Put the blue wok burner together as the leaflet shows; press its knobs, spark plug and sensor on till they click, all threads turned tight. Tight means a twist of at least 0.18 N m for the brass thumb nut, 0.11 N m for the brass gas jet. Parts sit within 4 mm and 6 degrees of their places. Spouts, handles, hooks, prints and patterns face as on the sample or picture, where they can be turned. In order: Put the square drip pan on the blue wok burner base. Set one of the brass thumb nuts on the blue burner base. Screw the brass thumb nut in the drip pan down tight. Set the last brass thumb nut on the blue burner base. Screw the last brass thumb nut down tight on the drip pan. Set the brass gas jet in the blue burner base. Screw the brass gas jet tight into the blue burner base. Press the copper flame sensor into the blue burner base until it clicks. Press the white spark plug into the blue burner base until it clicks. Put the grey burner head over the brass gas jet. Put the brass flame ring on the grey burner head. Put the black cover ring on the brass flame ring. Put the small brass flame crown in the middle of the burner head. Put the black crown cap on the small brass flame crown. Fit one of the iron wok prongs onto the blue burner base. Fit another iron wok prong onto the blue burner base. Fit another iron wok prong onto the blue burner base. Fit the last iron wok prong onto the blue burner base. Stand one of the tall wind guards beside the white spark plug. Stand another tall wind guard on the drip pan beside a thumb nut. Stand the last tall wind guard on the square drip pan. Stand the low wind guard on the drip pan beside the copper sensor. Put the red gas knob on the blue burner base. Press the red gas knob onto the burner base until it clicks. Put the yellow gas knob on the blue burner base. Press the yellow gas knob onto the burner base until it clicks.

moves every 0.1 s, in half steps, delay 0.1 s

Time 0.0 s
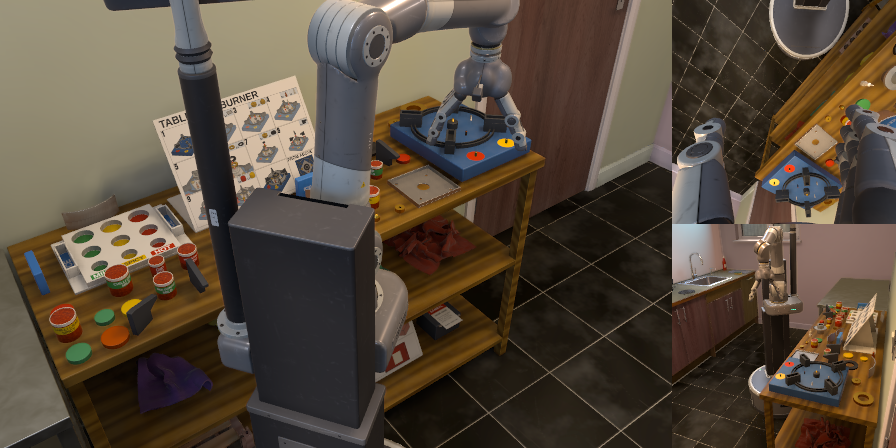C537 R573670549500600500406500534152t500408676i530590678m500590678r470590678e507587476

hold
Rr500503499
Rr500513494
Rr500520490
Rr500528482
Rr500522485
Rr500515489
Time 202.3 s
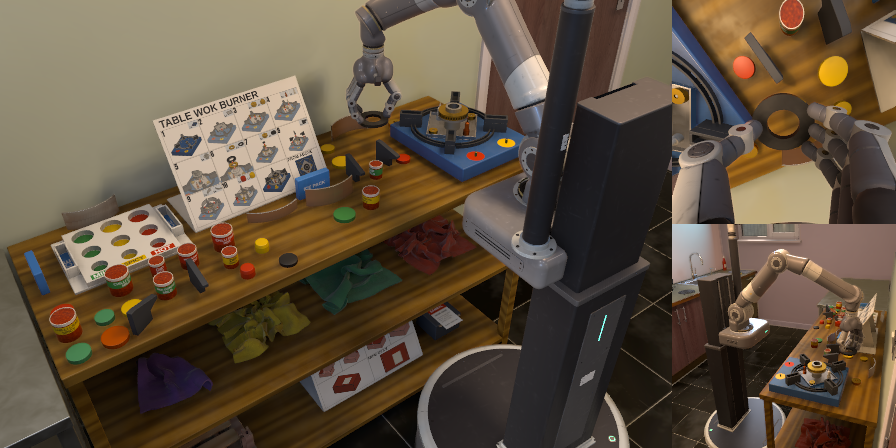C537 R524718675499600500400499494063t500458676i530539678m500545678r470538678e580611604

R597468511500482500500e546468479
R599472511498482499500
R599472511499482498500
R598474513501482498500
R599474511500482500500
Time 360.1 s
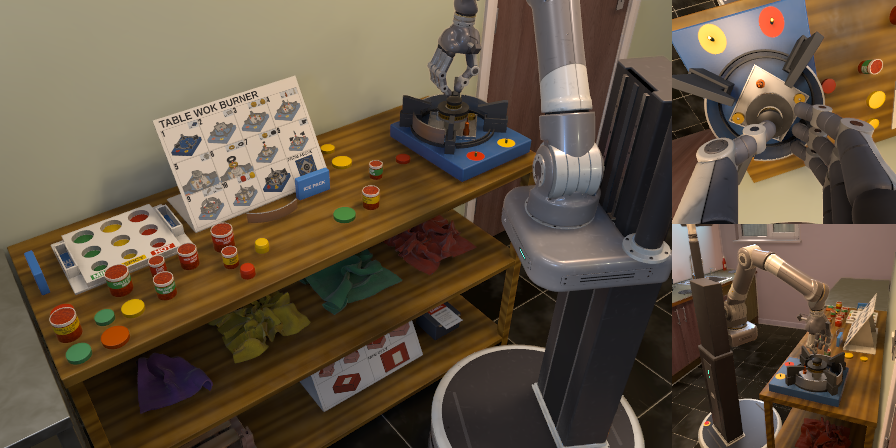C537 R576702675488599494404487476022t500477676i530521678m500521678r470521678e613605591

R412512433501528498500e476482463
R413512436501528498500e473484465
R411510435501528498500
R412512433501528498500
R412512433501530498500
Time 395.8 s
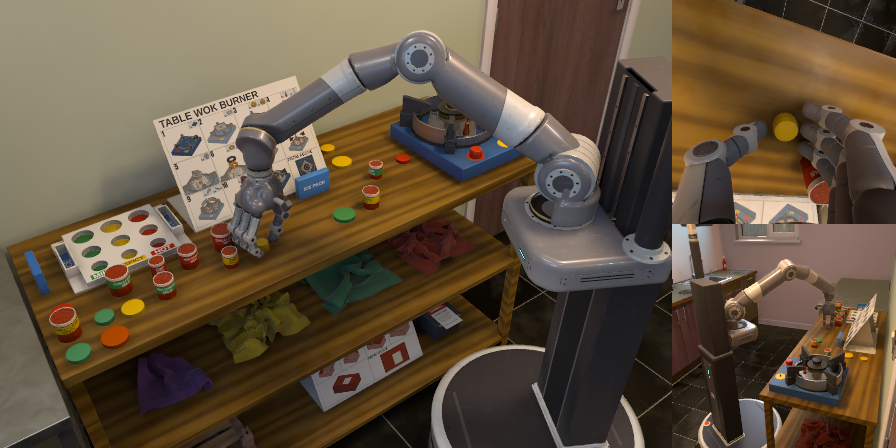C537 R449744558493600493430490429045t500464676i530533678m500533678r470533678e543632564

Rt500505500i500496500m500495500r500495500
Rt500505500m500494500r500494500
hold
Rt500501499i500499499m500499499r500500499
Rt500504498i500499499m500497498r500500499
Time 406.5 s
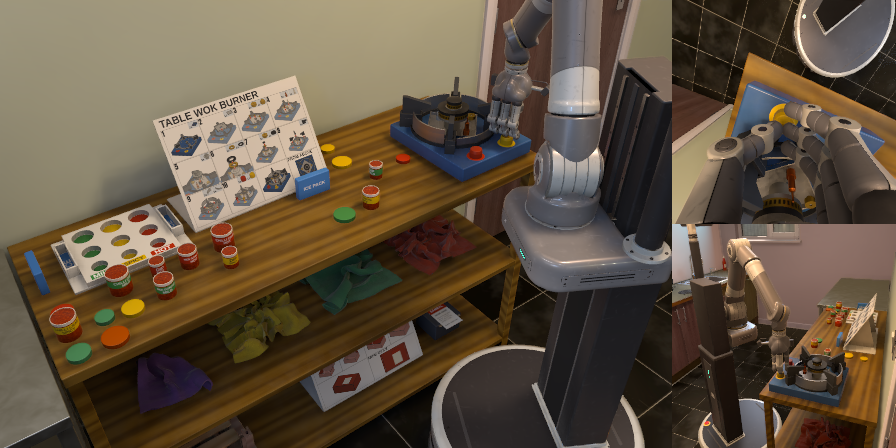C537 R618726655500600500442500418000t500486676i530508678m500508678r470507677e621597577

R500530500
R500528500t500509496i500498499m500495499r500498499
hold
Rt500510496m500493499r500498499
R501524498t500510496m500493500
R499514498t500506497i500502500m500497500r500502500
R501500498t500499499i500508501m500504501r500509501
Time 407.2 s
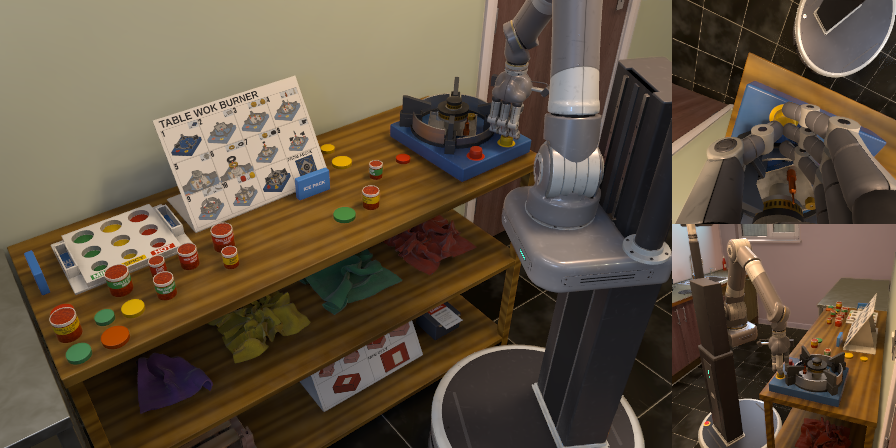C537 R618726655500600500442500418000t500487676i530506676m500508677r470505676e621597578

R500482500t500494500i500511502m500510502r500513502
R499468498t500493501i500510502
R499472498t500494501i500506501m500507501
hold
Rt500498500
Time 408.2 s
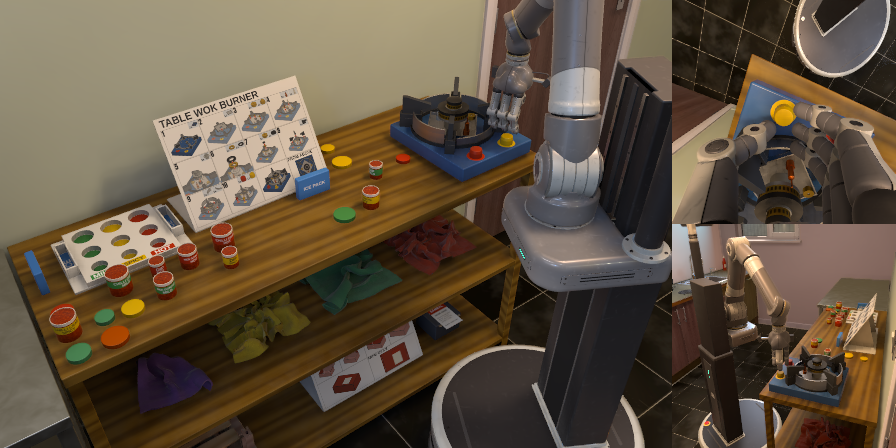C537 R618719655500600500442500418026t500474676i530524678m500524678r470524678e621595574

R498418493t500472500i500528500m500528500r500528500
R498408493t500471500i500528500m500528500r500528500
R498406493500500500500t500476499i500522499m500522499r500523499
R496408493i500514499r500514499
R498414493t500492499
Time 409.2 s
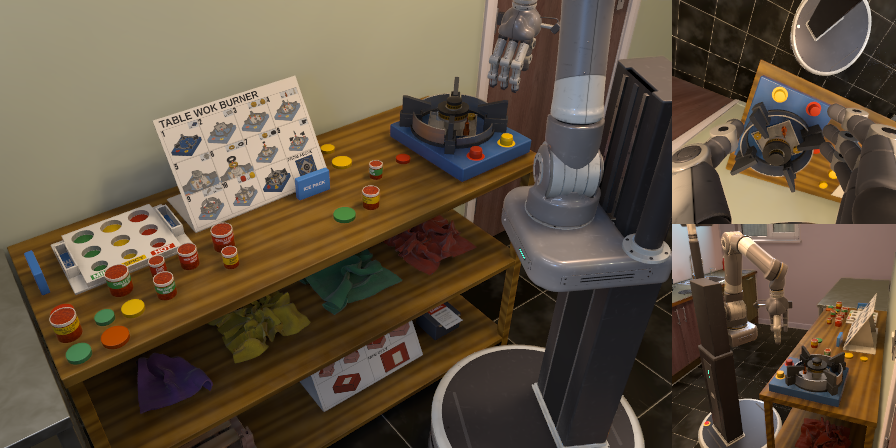C537 R616682652500600500442500418109t500433676i530565678m500565678r470565678e619589556

hold
hold
hold
hold
hold
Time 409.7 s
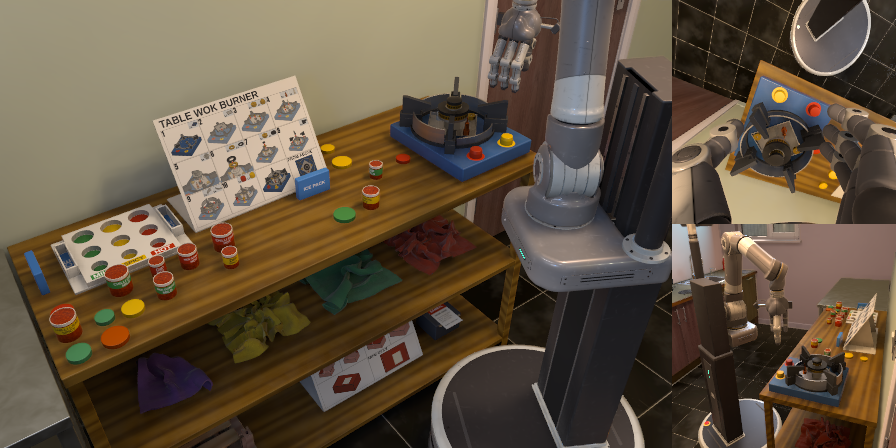C537 R617682652500600500442500418109t500433676i530565678m500565678r470565678e619590556

hold
hold
hold
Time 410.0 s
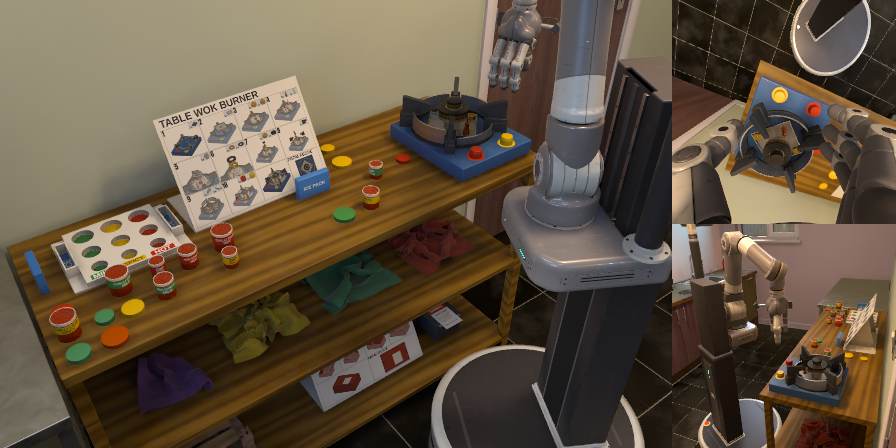C537 R617682652500600500442500418109t500433676i530565678m500565678r470565678e619590556

hold
hold
hold
hold
hold
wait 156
done
